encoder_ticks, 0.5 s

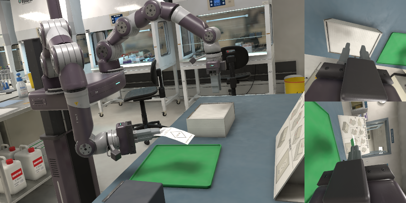R joints 40 50 58 74 -70 -91 -92, 474 -265 139, 87 50 0, 0 0 100, 0. L joints -4 53 7 68 0 53 6, 580 155 177, 0 1 -100, 3 -100 -1, 34. Torso joints 817. Base. Camera 881 -1087 461, -43 87 -23, 90 41 -14
2507,2614,2709,2892,1251,1014,1002,0,2005,2646,2127,2816,2043,2647,2112,34,817,0,0,2048

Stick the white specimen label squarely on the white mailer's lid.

2235,2587,2768,2940,1517,950,950,0,2005,2645,2127,2817,2044,2647,2112,34,817,0,0,2048
